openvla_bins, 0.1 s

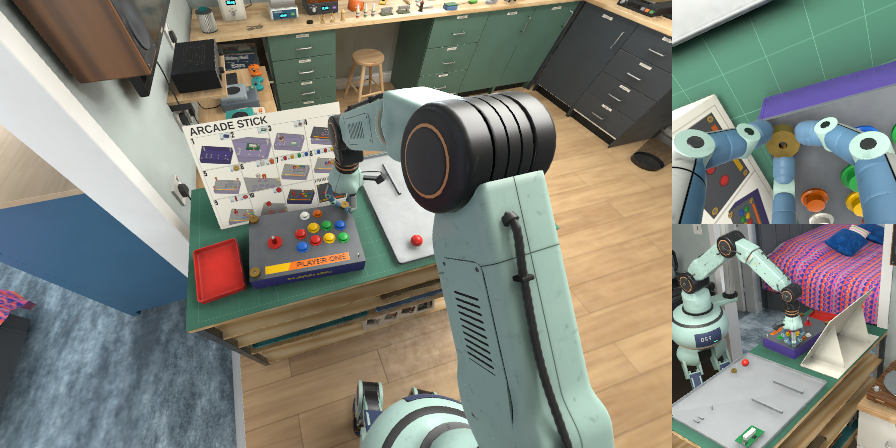R 26 -58 763, 0 57 82, -58 67 -46, 20, tips 0 -18 146, 15 10 145, -16 9 146. Base. Camera 673, 0 -56 -83

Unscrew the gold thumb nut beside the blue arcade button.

127 128 129 130 145 151 44 128 126 128 130 129 128 127 129 128 128 128 128
